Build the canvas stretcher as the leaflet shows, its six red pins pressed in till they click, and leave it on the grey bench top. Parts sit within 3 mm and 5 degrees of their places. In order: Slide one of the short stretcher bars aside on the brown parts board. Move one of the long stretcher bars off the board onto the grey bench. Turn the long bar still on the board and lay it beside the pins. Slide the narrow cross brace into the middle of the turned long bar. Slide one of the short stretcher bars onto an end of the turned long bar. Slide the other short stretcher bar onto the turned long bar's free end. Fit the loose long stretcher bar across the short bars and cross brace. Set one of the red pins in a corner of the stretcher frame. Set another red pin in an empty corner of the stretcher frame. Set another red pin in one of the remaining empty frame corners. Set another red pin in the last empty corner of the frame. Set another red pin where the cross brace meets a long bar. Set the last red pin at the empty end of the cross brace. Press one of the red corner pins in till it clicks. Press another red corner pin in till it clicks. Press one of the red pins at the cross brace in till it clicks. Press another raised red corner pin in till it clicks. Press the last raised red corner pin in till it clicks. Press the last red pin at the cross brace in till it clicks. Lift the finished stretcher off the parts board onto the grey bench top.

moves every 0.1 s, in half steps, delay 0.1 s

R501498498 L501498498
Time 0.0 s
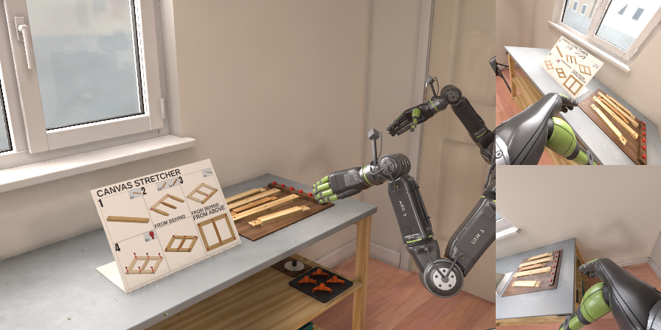C519 R644620688435561454456520588096t515488623i521606624m504606625r487607622l472604602e736645681 L558635571492555583598490515096t515512623i521394624m504394625r487393622l472396602e611670501

B502499496
B508497487
L498500499 B516493474
B524489461
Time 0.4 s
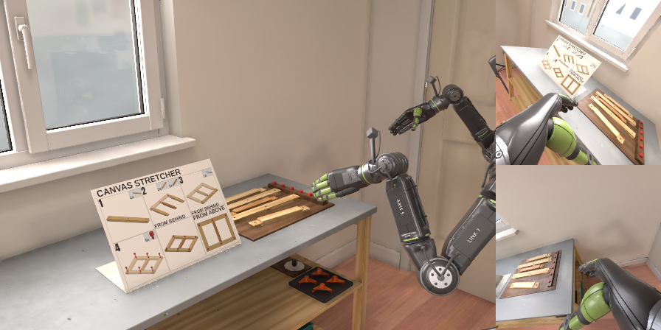C519 R647620690434561456459520589096t515488623i521606624m504606625r487607622l472604602e737645681 L557634576494554584599490513096t515512623i521394624m504394625r487393622l472396602e609670503

B530486450
B536483441
B540481433
B543479427
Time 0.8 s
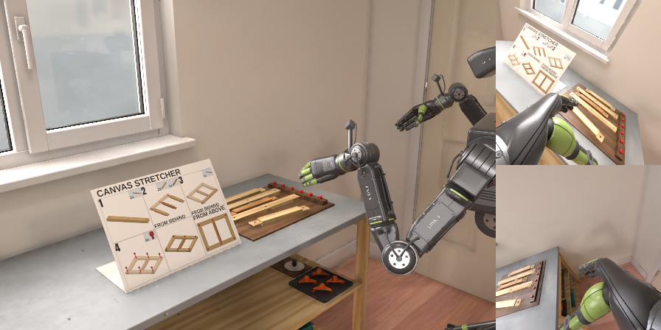C519 R659620709428561467473520594096t515488623i521606624m504606625r487607622l472604602e746645685 L552635610508554584599490497096t515512623i521394624m504394625r487393622l472396602e594670527

B544478424
B545477424
B544478426
B542479430
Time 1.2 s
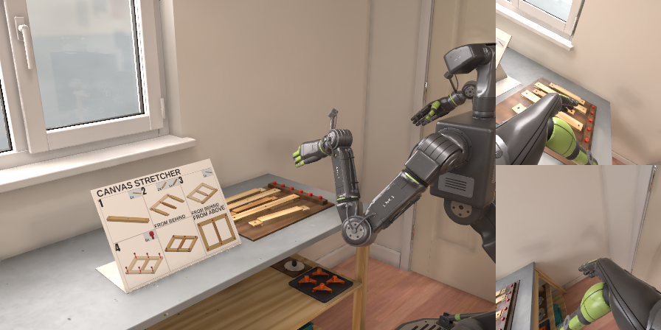C519 R681620732422561484495520598096t515488623i521606624m504606625r487607622l472604602e761645688 L555635659527555579596490475096t515512623i521394624m504394625r487393622l472396602e578670568

B538481436
B533484444
B527488454
B520491466
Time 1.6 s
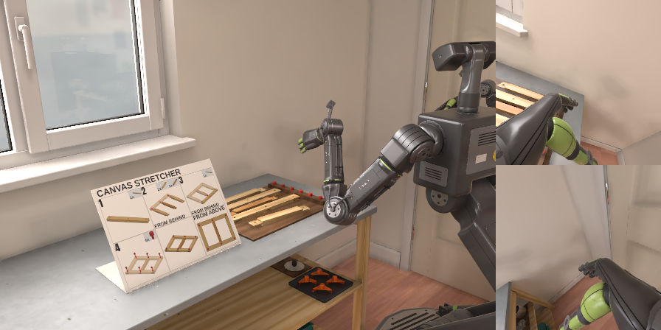C519 R704621746420561498513520597096t515488623i521606624m504606625r487607622l472604602e774645689 L567635698541555573590490457096t515512623i521394624m504394625r487393622l472396602e571670606

B512494479
B505498491
hold
hold
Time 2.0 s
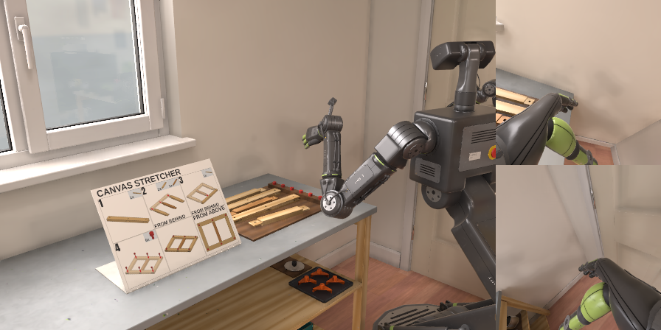C519 R711621749420560503518520596096t515488623i521606624m504606625r487607622l472604602e779645688 L571635709544555571588490453096t515512623i521394624m504394625r487393622l472396602e571670620

hold
hold
hold
hold
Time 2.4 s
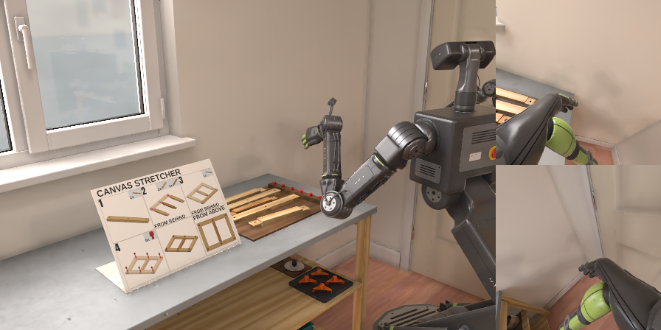C519 R710620749421561503518520596096t515488623i521606624m504606625r487607622l472604602e779645688 L571635708544555571588490453096t515512623i521394624m504394625r487393622l472396602e571670620

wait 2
Lr500502500
Li501500500m501500500r500520501l501508504
Li502500500r501552487l503537506
Lm502500500r502563458l507561486
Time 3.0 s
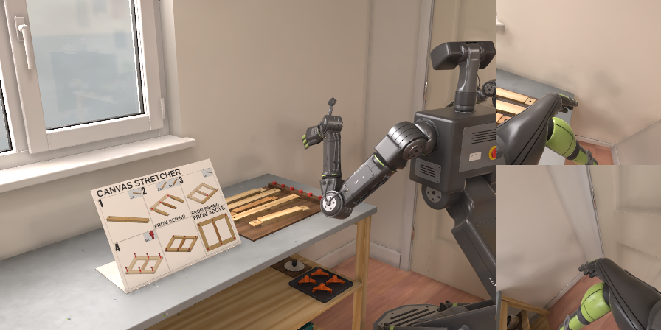C519 R710620749421561503518520596096t515488623i521606624m504606625r487607622l472604602e779645688 L571635708544555571588490453096t515512623i521394624m504394625r487398622l472397603e571670620

Li502500500r502544447l507556457
Lr502516459l505528452
Lr501502485l501504471
Ll500499493
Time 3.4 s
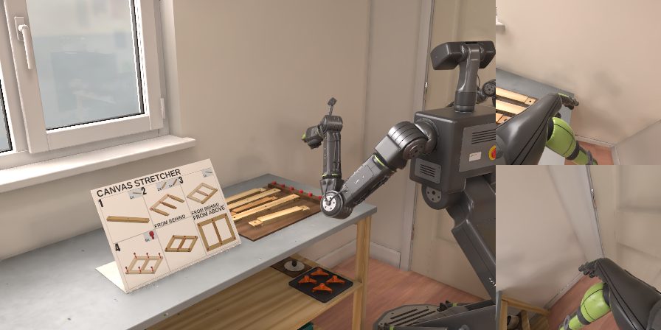C519 R710620749420561503518520596096t515488623i521606624m504606625r487607622l472604602e779645688 L571635708544555571588490453096t515512623i524395624m506394625r490460572l480463570e571670620

L496500499t500495501i500507501m500506500r500500497l500500497
L482504495496502505500t500488501i500515501m500512500l500500498
L460512491490504509500t500488501i500514501m500512500
L428522488483508517500t500487500i500511500m500512500
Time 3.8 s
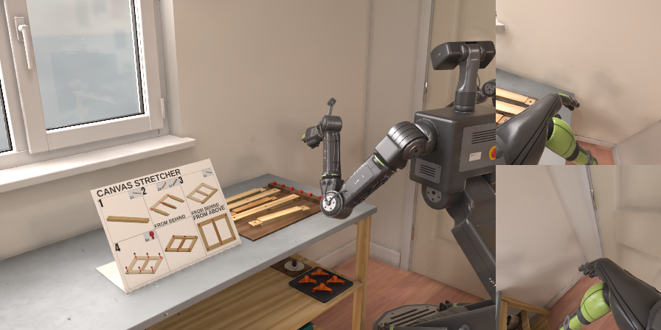C519 R710620749420561503518520596096t515488623i521606624m504606625r487607622l472604602e779645688 L570635708544556570587491452091t515507624i524402626m506399625r490460567l479461560e570670619

L403532485476512525500t500488500i500511500m500512500
L386536480470514529500t500487500i500511500m500512500
L379538480469516531500t500487500i500511500m500512500
L379540480469516531500t500494500i500502500m500502500
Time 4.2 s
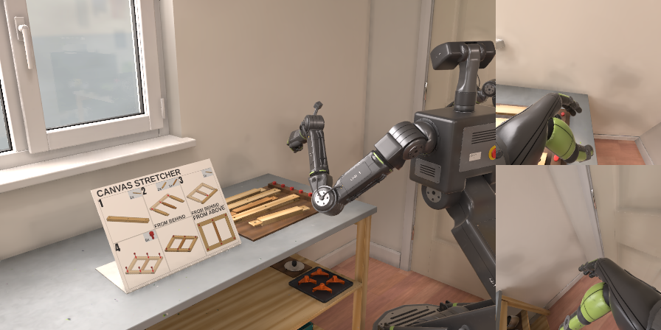C519 R710620749420561503518520596096t515488623i521606624m504606625r487607622l472604602e779645688 L550642704539574555584496446060t515491624i524418626m506415625r490460566l479461560e561662613

L379540480469514531500t501479497i499509499m500509498r500499498l500500498
L379540480469514531500t500499500i500503500m500502500r500499500l500500499
L381540481468516533500t501482497i499512498m500512498r500499498l500500498
L381542481468516533500t499507501i500498500m500500501r500500501l500500501
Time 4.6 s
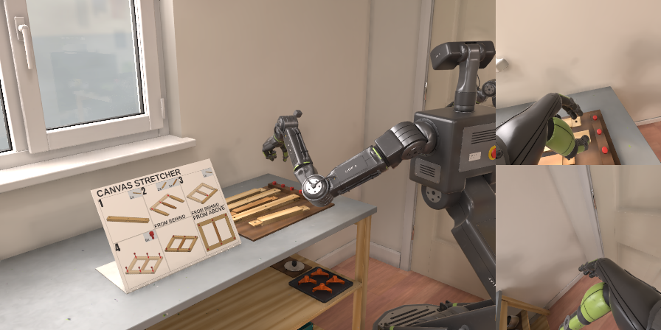C519 R710620749421561503518520596096t515488623i521606624m504606625r487607622l472604602e779645688 L524652699526591531578500437035t516475623i523426625m506424624r490460565l479461559e552651609

L383542481471514532500
L396546482474512529500
L415548487477512526500
L445552492485508518500
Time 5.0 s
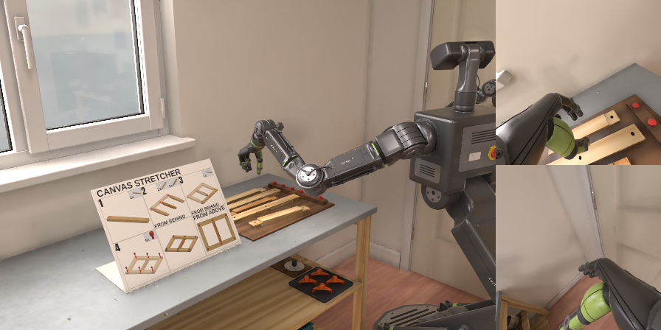C519 R710620749421561503518520596096t515488623i521606624m504606625r487607622l472604602e779645688 L498662693508599508570500429041t515481624i523425625m506424625r490460566l478461559e548643613

L474552496492504510500
L494542500
L499526502
hold
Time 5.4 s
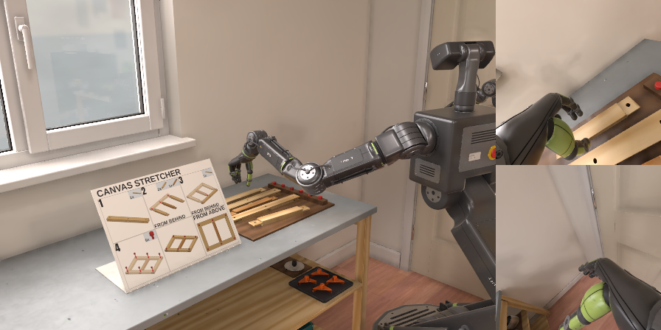C519 R710620749421561503518520596096t515488623i521606624m504606625r487607622l472604602e779645688 L490673691500600499567500426042t515482624i523424625m506424625r490460566l478461559e549644614

hold
L503498499
hold
hold
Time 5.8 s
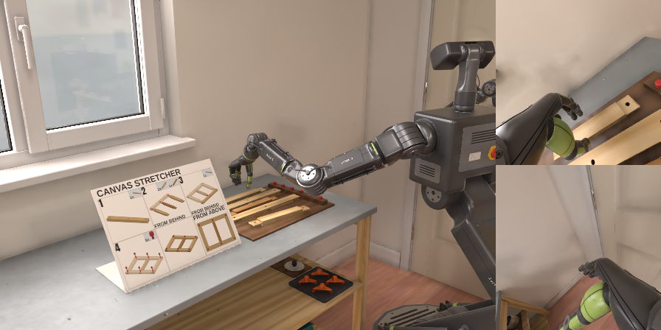C519 R710620749421561503518520596096t515488623i521606624m504606625r487607622l472604602e779645688 L490674691499600500567500426042t515482624i523424625m506424625r490460566l478461559e549645614

hold
hold
hold
L501496498
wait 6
L498506499t500501500i500499500m500499500
L495516502
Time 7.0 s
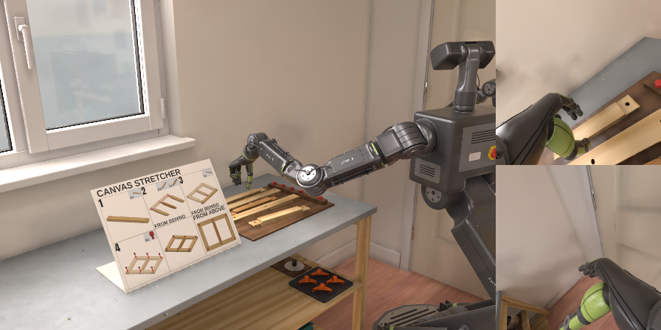C519 R710620749421561503518520596096t515488623i521606624m504606625r487607622l472604602e779645688 L490674691499600500567500426042t515482624i523424625m506424625r490460566l478461559e549644614

L492530505
L491538507499502502500
L494542504
L497538501
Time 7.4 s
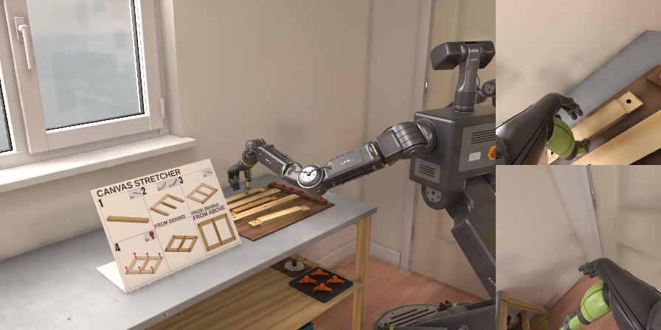C519 R710620749421561503518520596096t515488623i521606624m504606625r487607622l472604602e779645688 L488682692499600499567500425044t514483624i523424625m506423625r490460566l478461559e550646616

L501526498
L501514498500500500500
L500506500
hold
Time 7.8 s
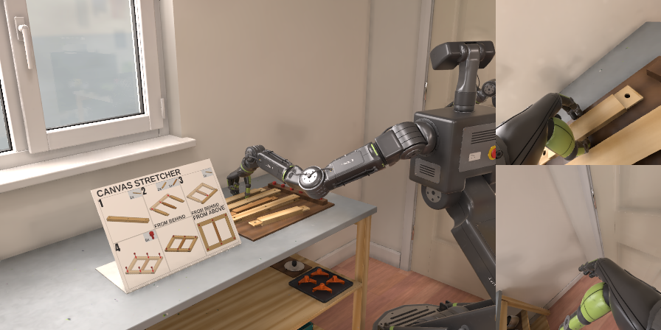C519 R710620749421561503518520596096t515488623i521606624m504606625r487607622l472604602e779645688 L488687692499600499567500425044t514483624i523424625m506423625r490460566l478461559e551648617

hold
L501496498
Lt501495500i500504500m500505500
hold
Li500505500m500505500
Lt500496500i500504500m500505500
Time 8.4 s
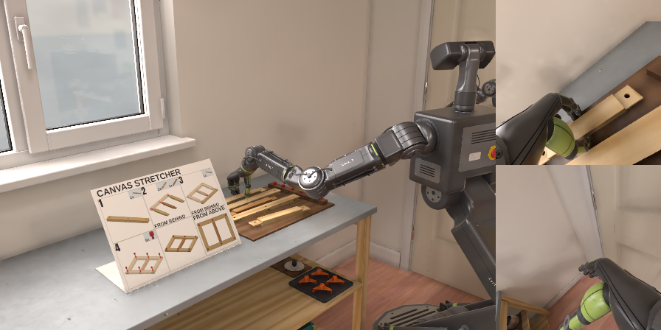C519 R710620749421561503518520596096t515488623i521606624m504606625r487607622l472604602e779645688 L488687692499600499567500425038t515480624i523426625m506427625r490460566l478461559e551648617

Lt500496500i500504500m500505500
Lt500501500i500504500m500502500
Lt500494499i500502500m500502499
Lt501483496i499506498m500507497r500500497l501499498
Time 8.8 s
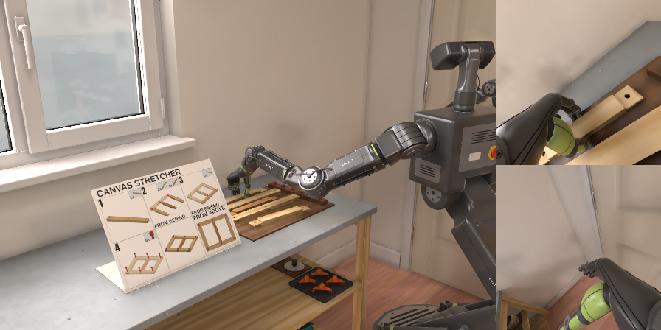C519 R710620749421561503518520596096t515488623i521606624m504606625r487607622l472604602e779645688 L488687692499600499567500425034t515479625i523430625m506430626r490460566l478461559e551648617

Lt502472492i499510497m500512496
Lt503472491i499512496m500513495r500500497l501500497
Lt503472491i499514497m499514495r500500497l500500498
L501494498r500500497l500500498
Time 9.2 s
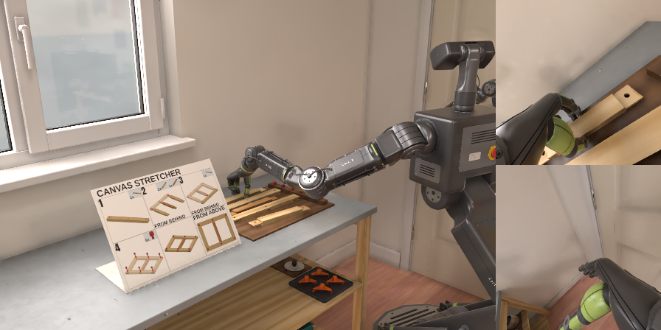C519 R710620749421561503518520596096t515488623i521606624m504606625r487607622l472604602e779645688 L488687692499600499567500425030t515476624i524430625m507430625r490460563l479460557e551648617

L497490497m499515495r500500497l500500498
L484488492i498514496r500500497l501499498
L471490487
L458494480m500514495r500499497l500499498
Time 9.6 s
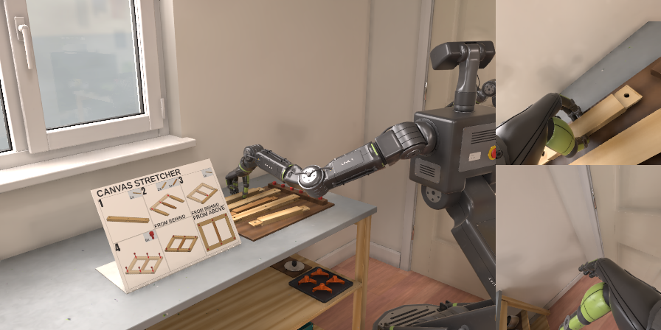C519 R710620749421561503518520596096t515488623i521606624m504606625r487607622l472604602e779645688 L485686691499600499567500425030t515476624i523431625m506431625r490460560l479460554e551647617

L453498478
L464502482
L481506488t502472491r499499498l500499498
L491506495
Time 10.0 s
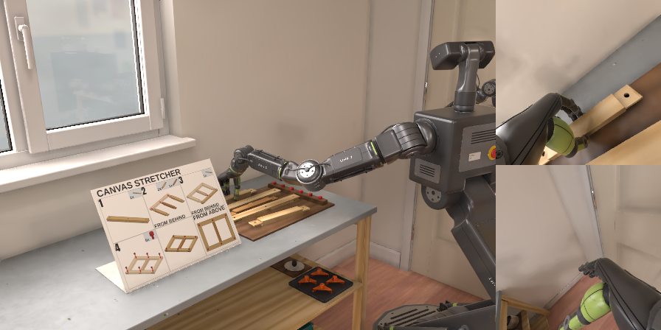C519 R710620749421561503518520596096t515488623i521606624m504606625r487607622l472604602e779645688 L477686687499600499567500425030t516476624i523431625m506431625r490459557l479459553e549643620

L499504497
hold
L501500498
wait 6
Lt501485497i500507499m500507498r500499500
Lt500501500i500501500m500501500r500500499
Lt500502500i500498500m500498500r500501500
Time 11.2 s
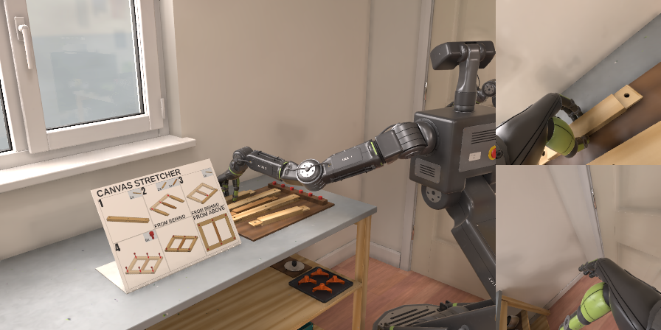C519 R710620749421561503518520596096t515488623i521606624m504606625r487607622l472604602e779645688 L477687687499600499567500425031t515476624i523430625m507431625r490458556l478458551e549642620

Lt500504500i499496500m500496500r500501500
Lt500506500i500493500m500493500r500501502l500501501
Li500494500r500499504l501503503
Lt500503500i501497500m500497500r500501505l501502505
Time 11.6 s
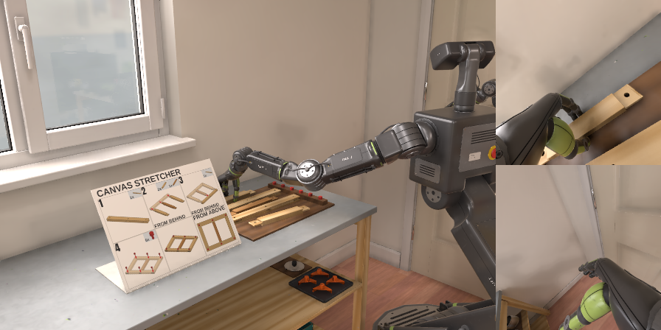C519 R710620749421561503518520596096t515488623i521606624m504606625r487607622l472604602e779645688 L477688687499600499567500425041t515482624i523425625m507425626r490459557l478459551e549643620

Ll500501503
L500490500t500499500r500501506l500500502
L500480500l500500502
L511464493
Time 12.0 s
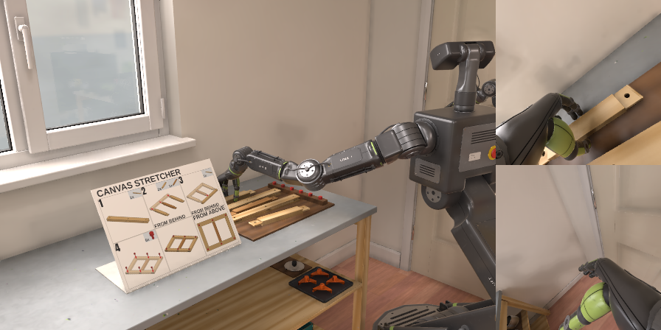C519 R710620749421561503518520596096t515488623i521606624m504606625r487607622l472604602e779645688 L477687687499600499567500425045t515483624i524423625m507423626r490460563l478461556e549642621

L529448485r500500502
L550450474l500500502
L571468465
L573490466
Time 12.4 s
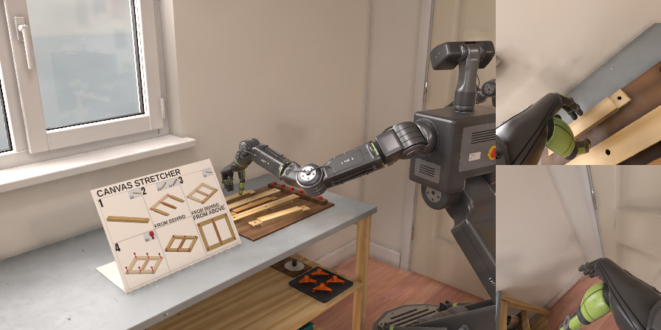C519 R710620749421561503518520596096t515488623i521606624m504606625r487607622l472604602e779645688 L486677683498600499567500426044t515483624i524423625m507423626r490460566l478461558e549645607

L555506474l501500501
L532510484
hold
hold
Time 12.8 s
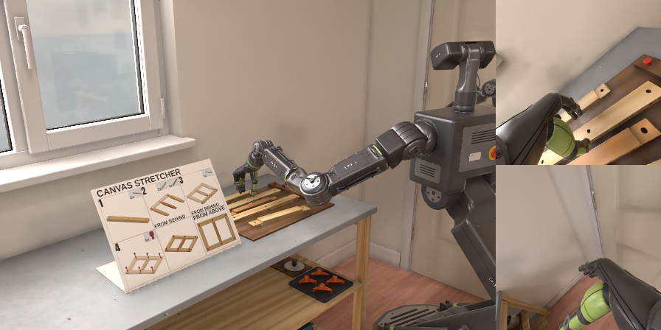C519 R710620749421561503518520596096t515488623i521606624m504606625r487607622l472604602e779645688 L494678679498600499567500425044t515483624i524423625m507423626r490460566l479461559e550647599

hold
hold
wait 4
L502508501t500499500i500501500m500501500
L502516501
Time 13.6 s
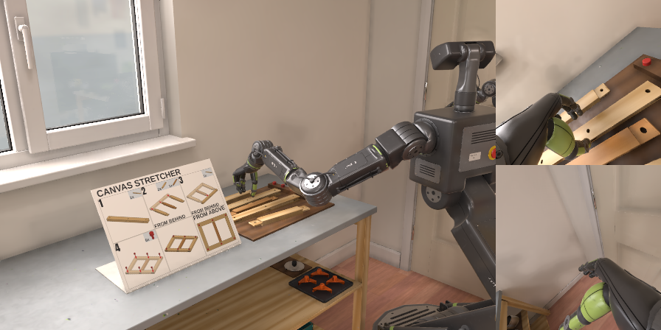C519 R710620749421561503518520596096t515488623i521606624m504606625r487607622l472604602e779645688 L494678679499600499567500425044t515483624i524423625m507423626r490460566l479461559e550647599

L499524502
L497526503i500501500
L496520505
L495512507
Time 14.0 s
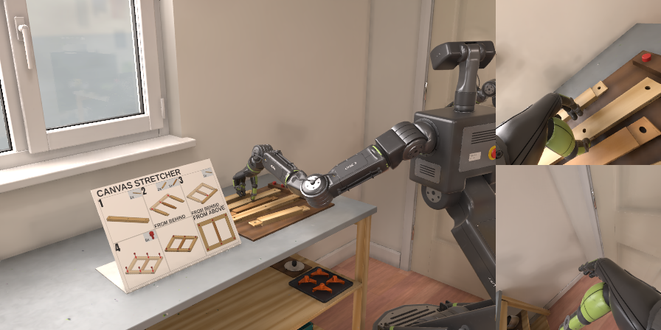C519 R710620749421561503518520596096t515488623i521606624m504606625r487607622l472604602e779645688 L494683680499600499567500425042t515482624i524424625m507424626r490460566l479461559e551649600

L496510505
L499512502
L500510500
L501506498
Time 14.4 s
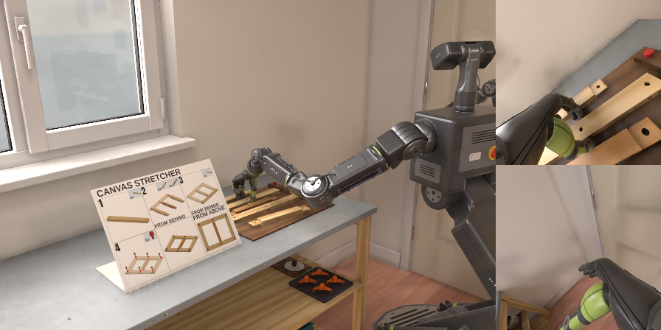C519 R710620749421561503518520596096t515488623i521606624m504606625r487607622l472604602e779645688 L493686681499600499567500425043t515482624i524425625m507424626r490460566l479461559e551650601

L501506498501498498500
L501504498
hold
L501504498
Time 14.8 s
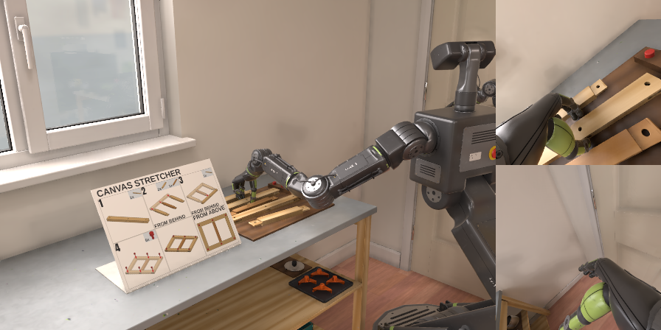C519 R710620749421561503518520596096t515488623i521606624m504606625r487607622l472604602e779645688 L493686681499600500567501426042t515482624i524425625m507425625r490460566l479461559e551650601

Lt500495500i500505500m500505500
hold
Lt500499500i500505500m500505500
Lt500502500i500505500m500505500
Li500505500m500505500
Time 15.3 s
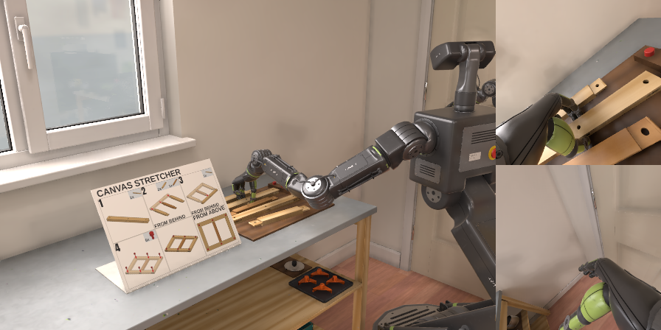C519 R710620749421561503518520596096t515488623i521606624m504606625r487607622l472604602e779645688 L493687680499600499567500426034t515479625i524429625m507429625r490460566l479461559e551650601

Li500506500m500505500
Li500506500m500506500
Lt500493499i500502499m500502499
Lt501481496i499506498m499506497r500499498l500500499
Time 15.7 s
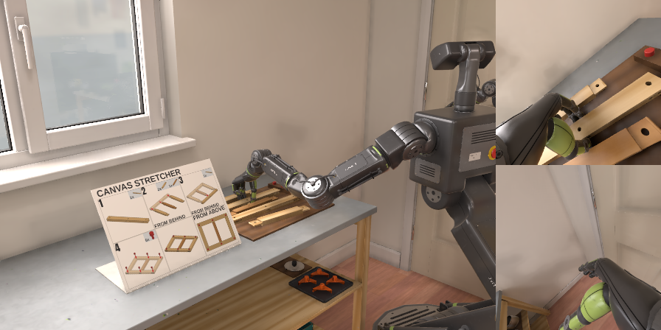C519 R710620749421561503518520596096t515488623i521606624m504606625r487607622l472604602e779645688 L493687681499600499567500426033t515483625i524435626m507434626r490460566l479461559e551650601

Lt502470492i498510496m499510495r500500497l500500497
L500496500t503470491i498513495m499513494
L500484500i498515495m499514494r500500497
L501472498r500500497l501499498
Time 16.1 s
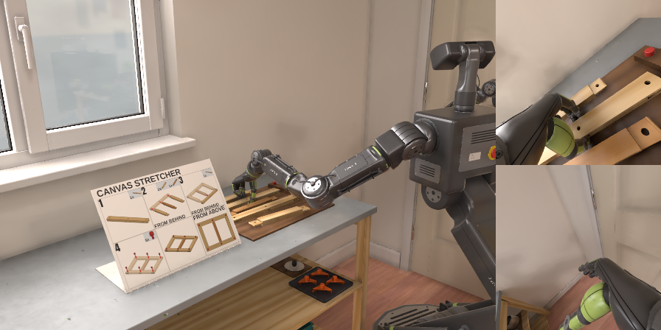C519 R710620749421561503518520596096t515488623i521606624m504606625r487607622l472604602e779645688 L493687681499600499567500426029t515478624i524434625m506434625r490460564l479461557e551650601

L504466495l501499498
L508466490t502472492r500500497l501499498
L520460469l500500498
L535454447
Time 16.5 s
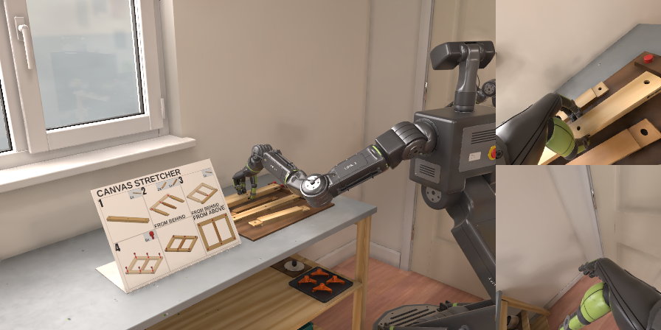C519 R710620749421561503518520596096t515488623i521606624m504606625r487607622l472604602e779645688 L494681680499600499567500426028t515478624i524435625m506434625r490460561l479460554e550648600

L552462425r500499497l500500498e508490411
L563474413e529516413
L567486403e546534413
L568496400r499499499l500499499e556538414
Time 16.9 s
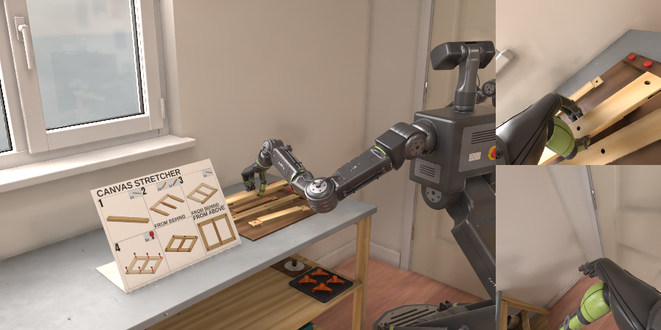C519 R710620749421561503518520596096t515488623i521606624m504606625r487607622l472604602e779645688 L506673663499600500567501426028t515478624i524435625m506434625r490459557l479460552e556650578

L571500397e570544417
L573498393
L573500393r500498499
L572506395
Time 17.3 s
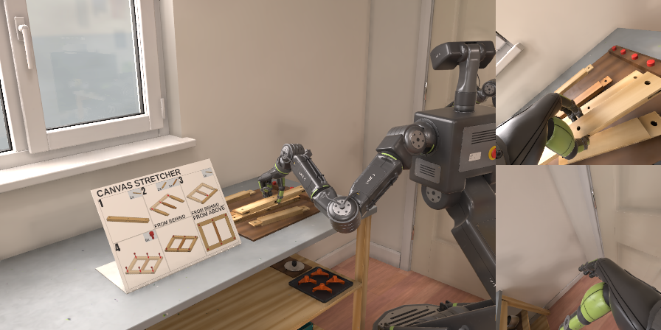C519 R710620749421561503518520596096t515488623i521606624m504606625r487607622l472604602e779645688 L519673644498600500567501426028t515478624i524435625m506434625r490458557l478459551e568657566

L567518403
L558532415
L544548433
L530558454
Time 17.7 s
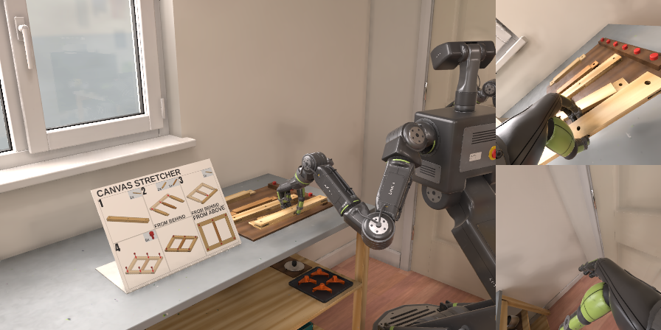C519 R710620748420561503518520596096t515488623i521606624m504606625r487607622l472604602e779645688 L534676624499600500567501426028t515478624i524435625m506434625r490457556l478459551e590665553

L517554477
L507544492
L501528498
L498514499
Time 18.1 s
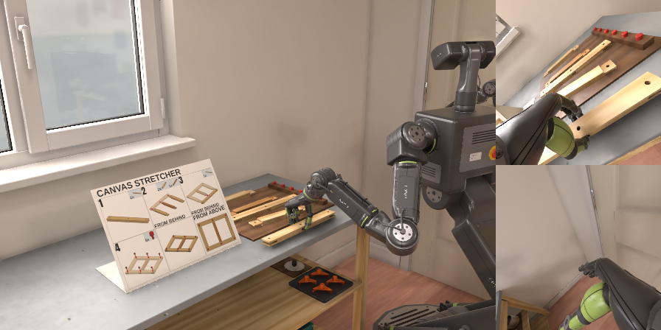C519 R710620748420561503518520596096t515488623i521606624m504606625r487607622l472604602e779645688 L539687617499600499567500426028t515478624i524435625m506434625r490457556l478459551e604667550

hold
hold
L499500502
hold
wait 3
